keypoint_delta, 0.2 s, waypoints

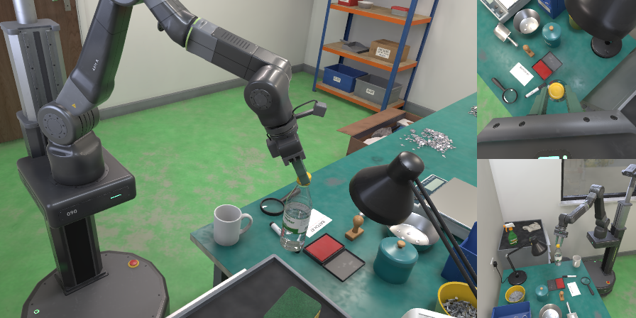R 180 472 726, 47 88 2, 3 0 -100, 30. Camera 792, 4 52 85, 100 -7 0

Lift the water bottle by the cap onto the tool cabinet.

R500448502502500487499500507
